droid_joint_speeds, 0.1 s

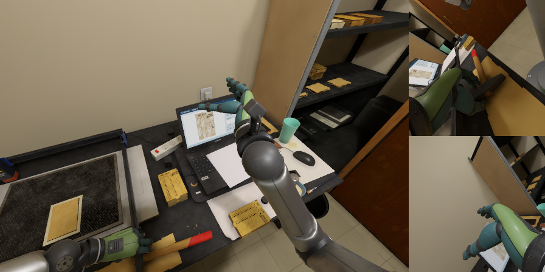R joints 25 16 -27 139 -19 -71 107, 529 -106 469, 79 60 -9, 61 -76 24, 96, tips 15 -12 123, 21 106 124, 4 106 125, -13 107 122, -28 104 102. L joints 40 71 -91 120 83 -15 -53, 315 184 23, 16 -14 -98, -15 97 -17, 42, tips 16 -19 124, 24 -75 125, 7 -76 125, -10 -40 66, -22 -39 60. Camera 132 -12 697, 72 -11 -68, -15 -99 0

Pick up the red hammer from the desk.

[0.00, 0.00, 0.00, 0.00, 0.00, 0.00, 0.00, 0.00, 0.000, 0.000, 0.000, 0.000, 0.000, 0.000, 0.000, 0.000, 0.000, 0.000, 0.000, 0.000, 0.000, 0.000, 0.000, 0.00, 0.00, 0.00, 0.00, 0.00, 0.00, 0.00, 0.62, -0.003, -0.030, -0.001, 0.000, 0.025, 0.000, 0.000, 0.026, 0.000, 0.000, 0.000, 0.000, 0.000, 0.000, 0.000]
